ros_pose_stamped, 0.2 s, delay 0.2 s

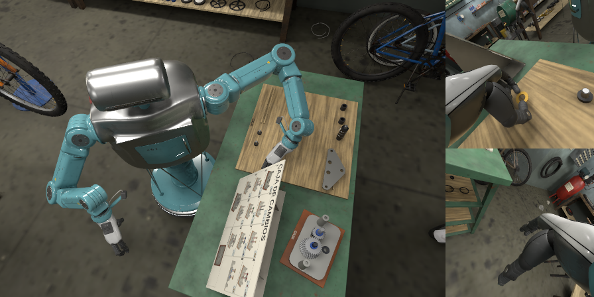R 425 -226 17, -10 0 -100, 100 0 -10, 96, tips 15 -12 123, 21 106 124, 4 106 125. L 297 399 24, -17 -13 -98, -60 80 0, 11, tips 17 -28 107, 18 -65 108, 7 -44 65. Base. Camera 741 138 1026, -49 8 -87, 26 96 -6
right_pose: {position: {x: 0.4248, y: -0.2262, z: 0.0171}, orientation: {x: -0.706, y: -0.706, z: 0.034, w: 0.034}}
right_gripper: {position: 0.0960}
right_thumb: {thumb_x: 0.0150, thumb_y: -0.0120, thumb_z: 0.1231}
right_index: {index_x: 0.0212, index_y: 0.1056, index_z: 0.1243}
right_middle: {middle_x: 0.0040, middle_y: 0.1063, middle_z: 0.1253}
left_pose: {position: {x: 0.2973, y: 0.3987, z: 0.0244}, orientation: {x: 0.313, y: -0.944, z: 0.034, w: 0.100}}
left_gripper: {position: 0.0111}
left_thumb: {thumb_x: 0.0174, thumb_y: -0.0282, thumb_z: 0.1066}
left_index: {index_x: 0.0176, index_y: -0.0647, index_z: 0.1080}
left_middle: {middle_x: 0.0065, middle_y: -0.0441, middle_z: 0.0649}
base: {forward: 0.0000, left: 0.0000, turn_left: 0.000}

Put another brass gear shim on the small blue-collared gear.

right_pose: {position: {x: 0.4248, y: -0.2263, z: 0.0170}, orientation: {x: -0.706, y: -0.706, z: 0.033, w: 0.034}}
left_pose: {position: {x: 0.2973, y: 0.3986, z: 0.0294}, orientation: {x: 0.314, y: -0.944, z: 0.034, w: 0.101}}
left_gripper: {position: 0.0000}
left_thumb: {thumb_x: 0.0172, thumb_y: -0.0310, thumb_z: 0.1051}
left_index: {index_x: 0.0176, index_y: -0.0600, index_z: 0.1065}
left_middle: {middle_x: 0.0065, middle_y: -0.0443, middle_z: 0.0649}
base: {forward: 0.0000, left: -0.0001, turn_left: 0.000}
